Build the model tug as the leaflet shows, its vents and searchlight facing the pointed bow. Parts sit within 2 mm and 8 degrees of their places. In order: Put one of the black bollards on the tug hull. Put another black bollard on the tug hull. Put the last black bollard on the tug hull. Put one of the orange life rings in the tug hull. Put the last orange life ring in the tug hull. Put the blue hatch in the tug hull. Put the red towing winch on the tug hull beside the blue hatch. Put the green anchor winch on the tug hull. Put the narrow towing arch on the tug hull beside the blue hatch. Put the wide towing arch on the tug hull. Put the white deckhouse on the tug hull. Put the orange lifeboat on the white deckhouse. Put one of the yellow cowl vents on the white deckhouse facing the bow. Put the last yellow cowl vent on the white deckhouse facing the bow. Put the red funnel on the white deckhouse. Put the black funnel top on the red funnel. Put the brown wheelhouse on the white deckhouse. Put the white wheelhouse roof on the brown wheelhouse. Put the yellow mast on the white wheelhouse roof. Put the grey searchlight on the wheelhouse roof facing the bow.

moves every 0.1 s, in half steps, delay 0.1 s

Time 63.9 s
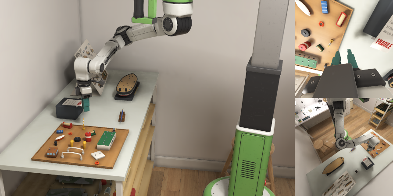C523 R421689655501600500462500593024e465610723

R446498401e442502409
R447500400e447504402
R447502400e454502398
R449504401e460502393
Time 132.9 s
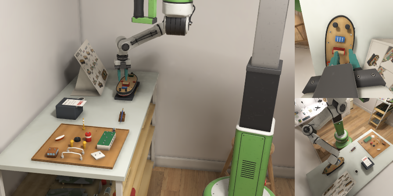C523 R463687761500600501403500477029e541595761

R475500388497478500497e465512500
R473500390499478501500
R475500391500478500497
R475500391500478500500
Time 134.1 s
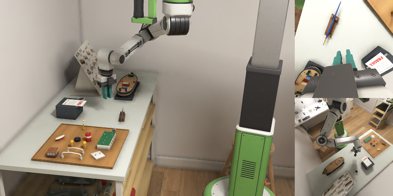C523 R446687690500600500426500433017e500608751

R473500390500476500500
R475500388500478500500
R475500391500478500500e412510432
R475500391500478500500
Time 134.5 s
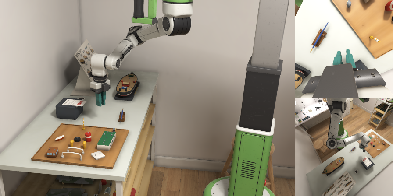C523 R441687666500600500438500421017e480612737

R475500391499478501500
R475498391499478501500
R475498391500478500500
R475500388500476500500
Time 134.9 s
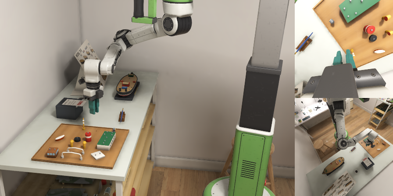C523 R435687643500600500452500412017e464614719

R476500390500476500500
R475498391499478501500e449496401
R475498391497478500500e456494400
R473500392499478501500e462492395
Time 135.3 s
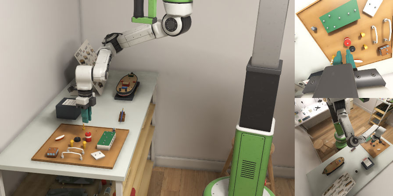C523 R430687619500600501468501405017e453614697

R474510394500478500500
R476520398500480500500
R483536418499488501500
R487548444
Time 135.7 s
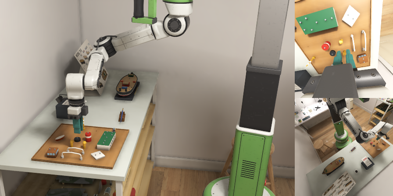C523 R424690597501600501483501401017e449614675

R493548474
R498538491
R500520500
hold
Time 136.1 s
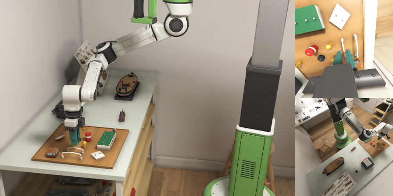C523 R423700591500600500483500401017e450618670

hold
hold
R497508503
R496518501
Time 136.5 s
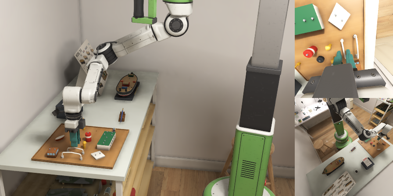C523 R423700592500600500483500401017e451619670

R499522501
R499520501500500500495e500504492
R500516500
R500510500500500500495
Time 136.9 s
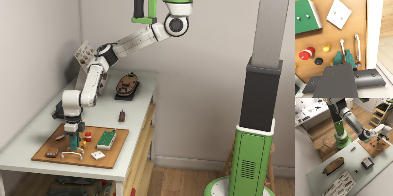C523 R422705592500600500483500401017e451620668

hold
R500500500500500500495
R501500499500500500497
R501500499500500500497
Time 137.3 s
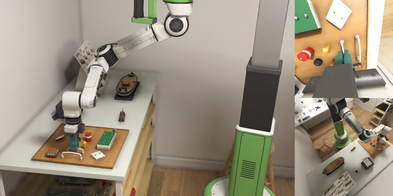C523 R423705592500600500483500401007e451620668

hold
hold
hold
R500480500500500500497
R501456501
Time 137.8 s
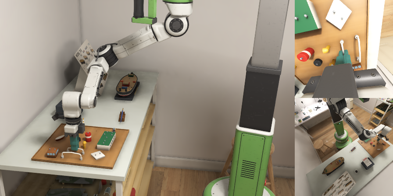C523 R423704592500600500483500401004e451620669

R501432504
R501420510500500500504
R507420532e485460546
R514432555e491464565
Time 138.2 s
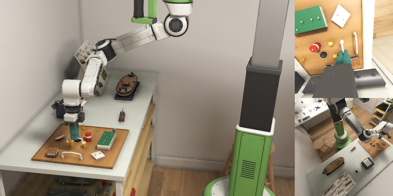C523 R423689595500600500483500401004e448613675

R523452579e503476587
R528470596e515486600
R528486606e526494606
R530496608e533494605
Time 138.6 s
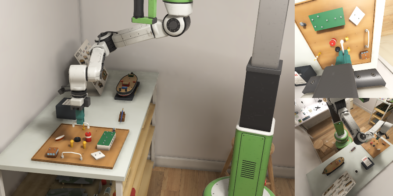C523 R428681614499600500483500401004e451609696

R531500606
R530500608501498499500
R528500606
R528500606
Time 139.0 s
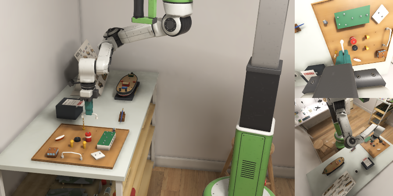C523 R435681637500600500484500401004e461608718

R531500606
R530500608
R528500606
R528500606
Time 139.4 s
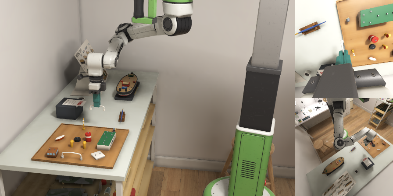C523 R441681660500600500484500401004e476605737

R530500608500498500500e581466572
R530498608
R530498605
R530500605
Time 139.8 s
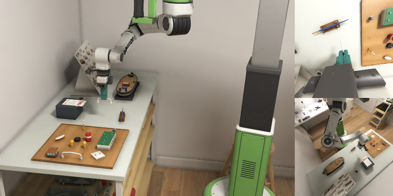C523 R447681683500600500485500401004e494598751

R530500608
R530500608
R530500608
R528500606
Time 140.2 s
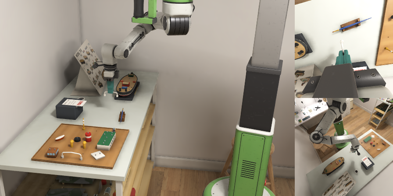C523 R454681706500600500485500401004e513590759

R528498606
R528498606
R528500606500498500500
R528500606
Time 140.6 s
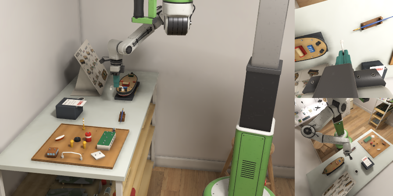C523 R460681729500600500486500401004e529583762

R529500603
R528500596
R521506578
R515514556
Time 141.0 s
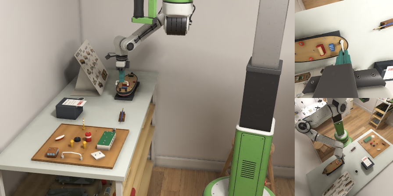C523 R465682749500600500486500401004e538578763

R508524527
R502526509
R500518500
hold
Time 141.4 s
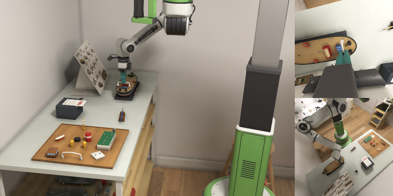C523 R467687753500600500486500401004e538581762

R500500500
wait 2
R499512499
R499524499
R500524500
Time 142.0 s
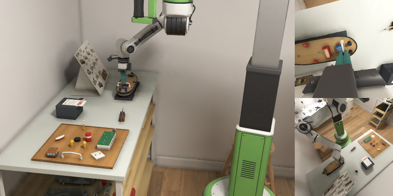C523 R466688753500600500486500401004e538584762

R501514499
R501506499
hold
hold
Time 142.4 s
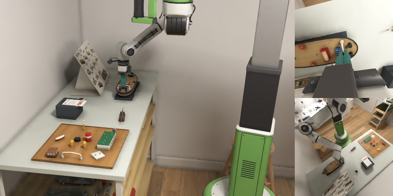C523 R466691753500600500486500401004e538585762

hold
R500502500500500500511
R500504500
hold
hold
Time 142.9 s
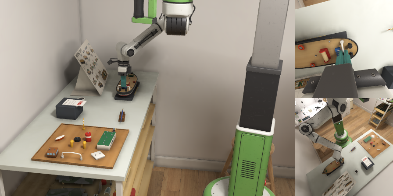C523 R466692753500600500486500401010e538586762

hold
hold
hold
R500484500
R499468496
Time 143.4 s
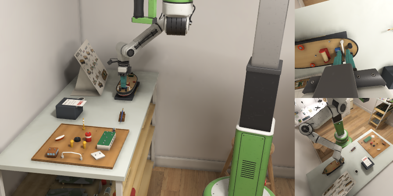C523 R466691753500600500486500401015e538585762

R494468478
R488478454e484488501
R481488428e470502500
R476496408e459514499
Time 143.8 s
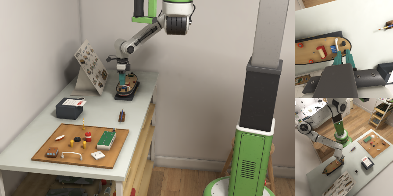C523 R464686744500600500486500401015e535582762

R473500395e452528497
R470498392
R470498389
R472500391
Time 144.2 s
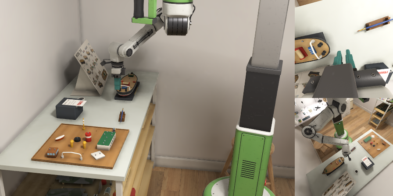C523 R458685721500600500486500401015e523589761

R472500391
R472500391
R470500392
R472500391
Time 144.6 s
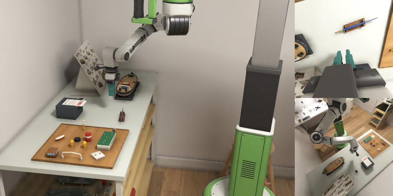C523 R452686698500600500486500401015e507597756

R472500391500502500500
R469500391
R470500392
R472500391
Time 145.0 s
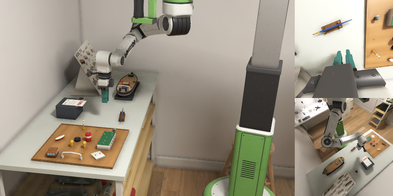C523 R445686674500600500485500401015e488605745

R472500391
R472498391
R470498392
R472500391
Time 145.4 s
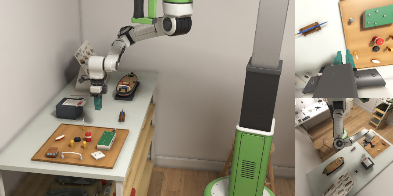C523 R439686651500600500485500401015e471611729

R472500391
R472500391
R470498392
R472498394
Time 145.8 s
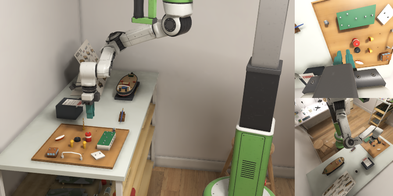C523 R433686627500600500485501401015e458615708

R473498392e460502399
R472500391499502501500e464496395
R472502391e470496392
R470504392e479498390
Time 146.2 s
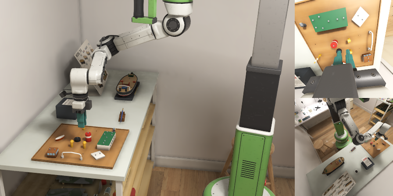C523 R427686604500600500484500401015e450614685

R472512394e487498390
R474524400
R479542422
R487554450
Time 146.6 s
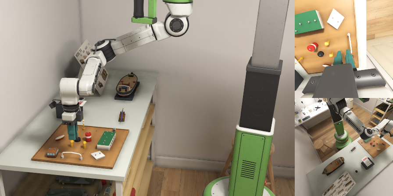C523 R422691583500600500484500401015e449615662

R491550475
R496538493
R499520501
hold
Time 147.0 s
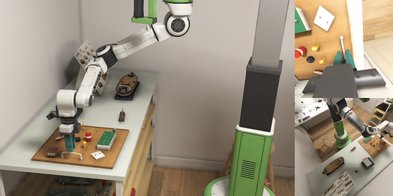C523 R421700580500600500484500401015e452619657

hold
R501510501
R503518500
R503522500
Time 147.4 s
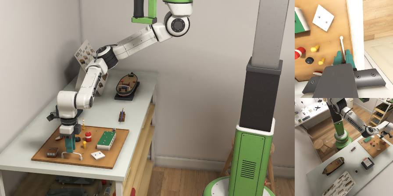C523 R421702580500600500484500401015e452620657

R500518500500500500495
R500514500
R500508500500500500495
R500504500
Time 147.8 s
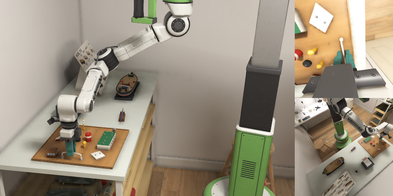C523 R421705580500600500484500401015e453622656

hold
R500500500500500500497
hold
R501500501500500500497
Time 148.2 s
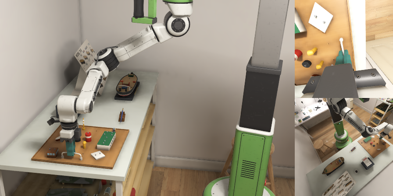C523 R421705580500600500484500401005e453622656

hold
hold
R500500500500500500504
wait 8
R501500499
hold
hold
hold
R500482500
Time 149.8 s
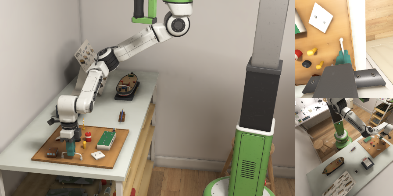C523 R421705580500600500484500401004e453622656

R500458503e485476513
R502430509
R505414517
R508414530500506500500
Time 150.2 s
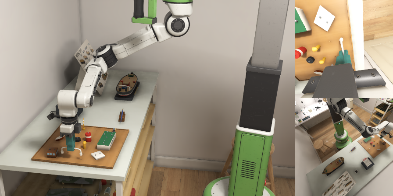C523 R421695581500600500484500401004e450616661

R510424544501512499500
R514442557501522499500e492482566
R518462565501532499500e500492572
R520478570500538500500e507504574
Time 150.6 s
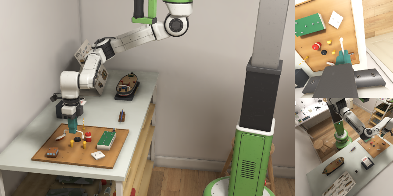C523 R424680591500600500472500404004e448612675

R520488573500540500500
R520496576501538499500
R520500576500538497500
R520500576500538500500
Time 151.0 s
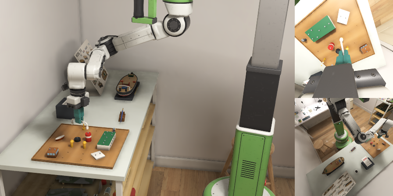C523 R428678607500600500446500416004e452616692

R519498575500538500500
R520500573501538499500e533514567
R519500575501538499500e536512567
R520500576500538500500e542514567
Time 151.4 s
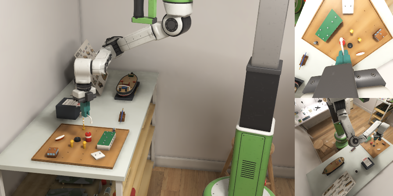C523 R432678623500600500424500435004e460620707

R522500575500538500500
R522500575501538499500
R520500576501538499500
R520500576500538500500
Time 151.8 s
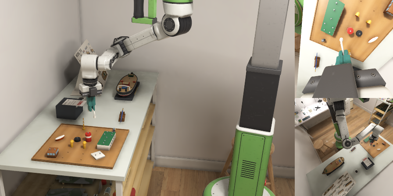C523 R436678640500600500409500459004e471623721

R519500575500538500500
R519498575501538499500
R520500576501538499500
R522500575500538500500
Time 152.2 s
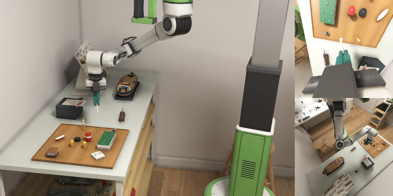C523 R440678656500600500401500487004e484626732

R522500575500538500500e566500546
R520500576501536499500e564498542
R519498575501536499500e568502536
R519500575500538500500e571504531
